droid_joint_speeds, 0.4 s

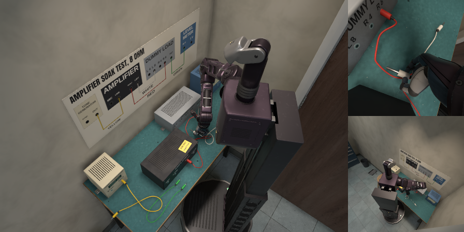R joints 41 58 -120 119 14 -64 -129, 211 -225 43, 47 33 -82, -51 -66 -55, 3, tips 13 28 90, 16 48 92, 5 38 52, -9 36 47, -18 35 43. Torso joints 872. Base. Camera 179 592 1234, 12 -61 -78, -98 -18 -2

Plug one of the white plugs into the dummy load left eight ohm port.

[0.09, 0.09, -0.01, -0.15, 0.10, 0.22, -0.15, 1.00, 0.000, 0.000, 0.000, 0.000, 0.000, 0.000, 0.000, 0.000, 0.000, 0.000, 0.000, 0.000, 0.000, 0.000, 0.000, 0.000, 0.000, 0.000, 0.000]
